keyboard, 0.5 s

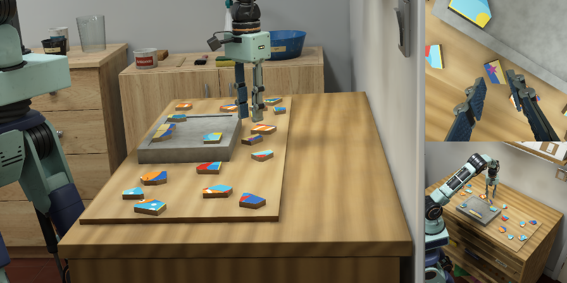R 57 403 1567, -1 100 1, -62 -1 78, 38. Base. Camera 491, -2 29 96, 100 7 0

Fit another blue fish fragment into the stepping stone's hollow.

> d6 f4 w4 q3
